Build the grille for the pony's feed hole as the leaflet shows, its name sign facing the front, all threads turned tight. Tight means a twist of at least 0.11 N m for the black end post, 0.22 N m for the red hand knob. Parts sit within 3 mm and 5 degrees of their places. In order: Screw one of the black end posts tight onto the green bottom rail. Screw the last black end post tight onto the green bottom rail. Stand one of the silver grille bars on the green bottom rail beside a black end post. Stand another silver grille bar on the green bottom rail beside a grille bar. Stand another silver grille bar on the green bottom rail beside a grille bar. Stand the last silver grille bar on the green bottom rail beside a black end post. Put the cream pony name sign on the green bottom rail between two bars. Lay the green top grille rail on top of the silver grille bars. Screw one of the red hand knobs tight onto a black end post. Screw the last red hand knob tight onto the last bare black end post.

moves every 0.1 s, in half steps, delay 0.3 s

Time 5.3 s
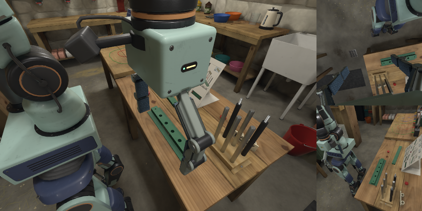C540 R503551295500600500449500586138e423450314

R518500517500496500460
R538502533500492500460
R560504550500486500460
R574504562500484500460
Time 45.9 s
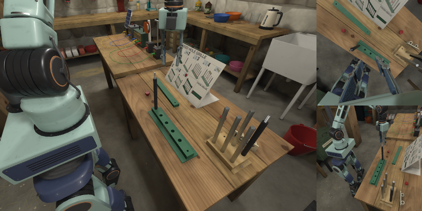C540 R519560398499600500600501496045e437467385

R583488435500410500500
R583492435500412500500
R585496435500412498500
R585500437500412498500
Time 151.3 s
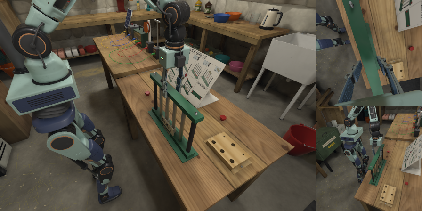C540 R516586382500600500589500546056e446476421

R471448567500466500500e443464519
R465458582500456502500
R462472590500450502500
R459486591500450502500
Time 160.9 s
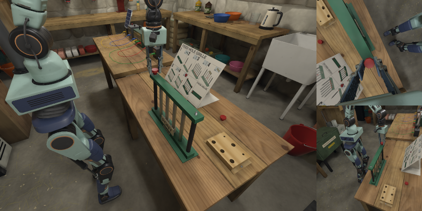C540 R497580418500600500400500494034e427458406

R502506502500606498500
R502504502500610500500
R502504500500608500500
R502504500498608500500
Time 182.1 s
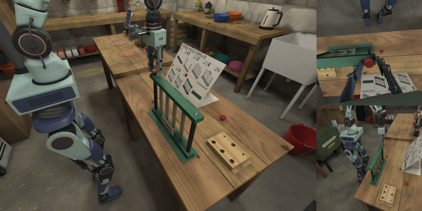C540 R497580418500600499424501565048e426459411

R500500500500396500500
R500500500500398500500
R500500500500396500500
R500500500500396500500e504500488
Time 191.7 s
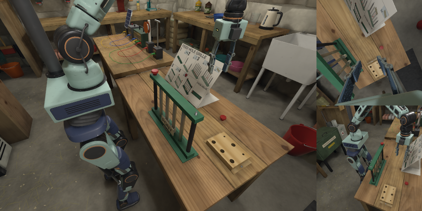C540 R567570401500600500598500520058e484475414

R529558498500450500500
R533572498500434500500
R536584499500422500500
R543594498500416500500
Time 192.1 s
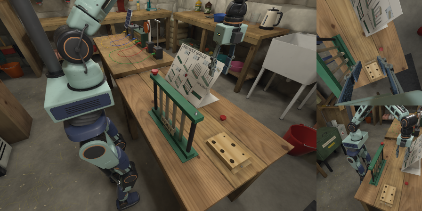C540 R570577402500600500591501541058e488478413

R544596500500414498500
R542594500502412498500
R542594500502412498500
R543594498500414498500
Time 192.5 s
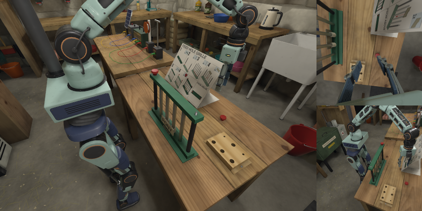C540 R579597401499600499551501586058e500490409

R540592499500416498500
R538584501500422498500
R530568500500438498500
R524554499500452500500
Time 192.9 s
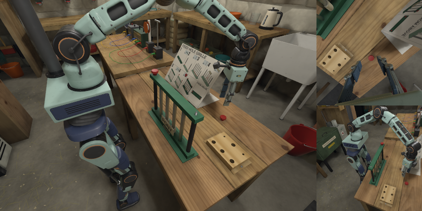C540 R588618401500600500488500599058e510506402

R516530500500470498500
R506514499500486498500
R502502500500496498500
hold
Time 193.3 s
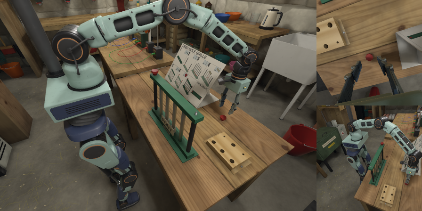C540 R593630401500600500452500588058e515519399

R500500500500500500500
hold
hold
R500522500500502500500
R500546502502504500500
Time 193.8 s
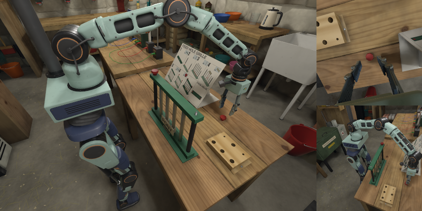C540 R593630401500600500451501587058e515519399

R500560502
R502554500500502500500
R500550500
R500540500
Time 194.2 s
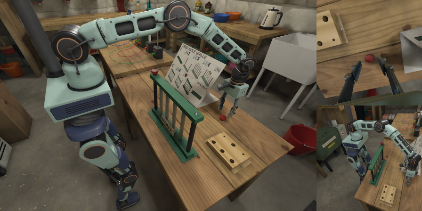C540 R593639401500600500453500588058e516525398

R500522500
R500506500
hold
R500500500500500500460
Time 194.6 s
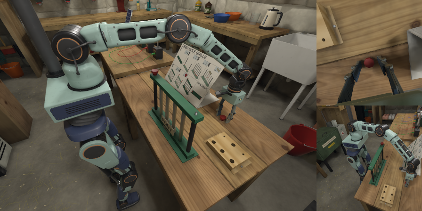C540 R593646401500600500453500588058e517532398

R500500500500500500460
R500500500500500500460
R500498500500500500460
R500500500500500500490
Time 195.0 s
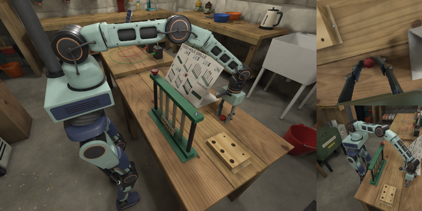C540 R593646401500600500453500588044e517532398

R500500500500500500490
R500500500500500500490
hold
hold
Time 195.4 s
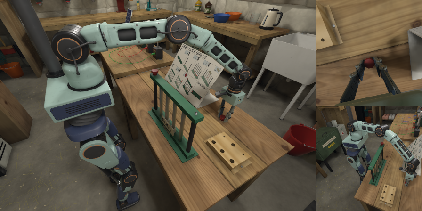C540 R593646401500600500453500588034e517532398

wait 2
R500476500
R496450497500494500500e493454509
R485428490500478500500
R472418482500462500500
R463410475500450502500
R456406466500444502500
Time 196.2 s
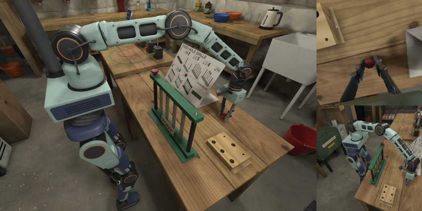C540 R593639401500600500450500586034e516522399

R449410463500444502500
R445412458500442502500
R441416458499442504500
R439420457499442504500
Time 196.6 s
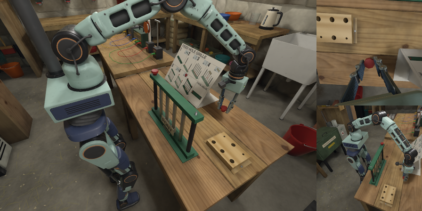C540 R584619395501600500421501562034e509498394

R437422455500442502500
R436426453500442502500
R434426453500442502500
R432428450500442502500
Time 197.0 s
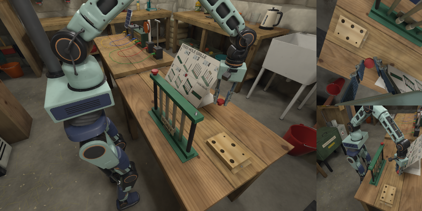C540 R572601386501600500403501522034e497479385

R432432450500444502500
R430434448500442502500
R429440442500442502500
R428450438500442502500
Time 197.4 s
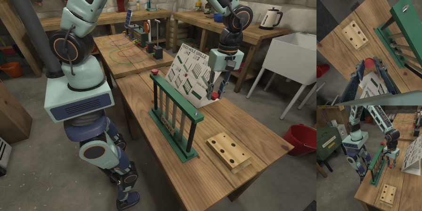C540 R557585375501600500402501479034e481465377

R430466432500442502500
R431482428500444502500
R444500436500452502500
R459510448500462502500
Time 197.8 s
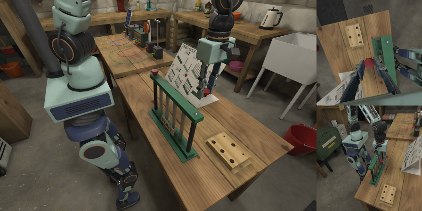C540 R542573362501600500421501439034e465456372

R478510469500478502500
R492504487498490502500
R496502497
hold
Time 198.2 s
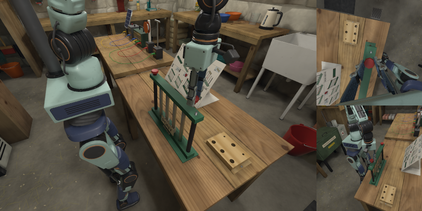C540 R530574349501600501445501417034e460455368

hold
hold
R500500500
hold
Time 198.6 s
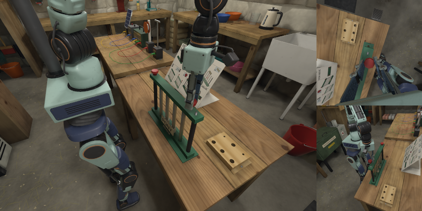C540 R530574349500600500446500416034e460455368

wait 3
R509502493
R518506488
R522508485
R522508487
R515510490
R507514495
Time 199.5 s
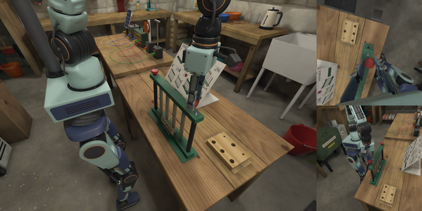C540 R532575347500600500446500416034e463456367

R502514498
R500512502
R500508502
R500508500
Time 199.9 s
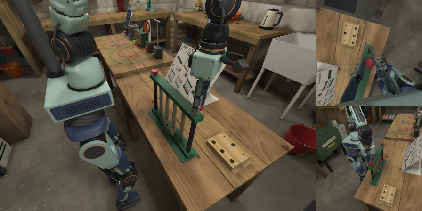C540 R535578345500600500446500416034e466458365

R500510498
R500508500
R500506500
hold
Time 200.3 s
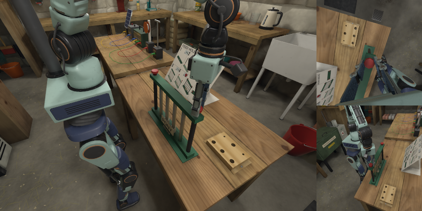C540 R535579345500600500446500416034e466458365

hold
R500506498500544500500
R500506498500588500500
R500506500500606500500
R502506500500608500500
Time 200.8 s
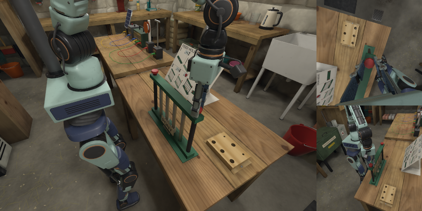C540 R535579345500600500436500423034e467458365

R502506500500608500500e513500526
R502506500500608500500
R502506500500608500500
R502504500500610500500
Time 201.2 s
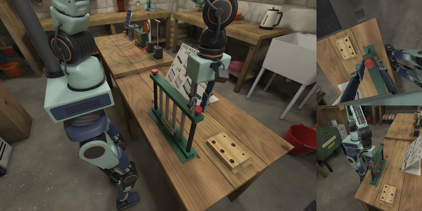C540 R535580345500600500402500481034e468458370

R502504500500606500500
R502504500500608500500
R504504499500608500500
R504504499500606500500
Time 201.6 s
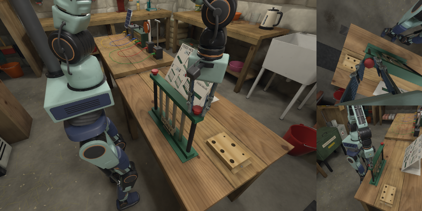C540 R535580345500600500418500557034e470458374

R504504499500608500500
R504504499500608500500
R504504499500608500500
R504504499498608500500
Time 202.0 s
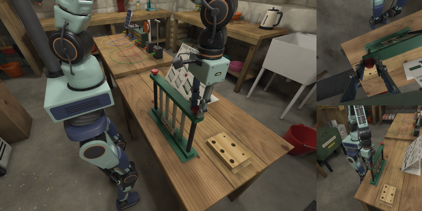C540 R535580345500600500483500599034e471459378

R504504497498608500500
R504504497500608500500
R504504497500610500500
R504504497498608500500
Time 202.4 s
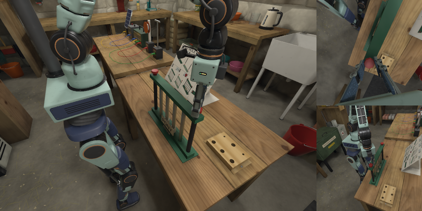C540 R535580346500600500558500581034e473460383

R503504496498608500500
R503502496498608500500
R503502496498608500500e519516539
R503502496498608500500
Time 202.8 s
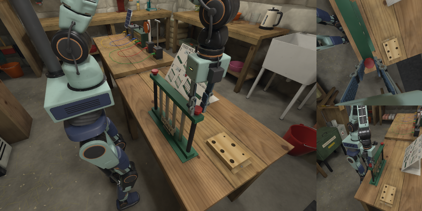C540 R535580346500600500599500515034e475461388

R503502496500610500500
R503502496500608500500
R503502496500608500500
R503502496500606500500
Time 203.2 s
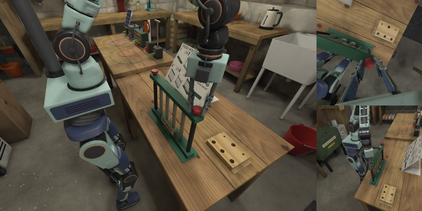C540 R535580346501600500573500432034e479464396

R502502498500606500500
R502502498500608500500
R502502498500608500500
R502500498500600500500
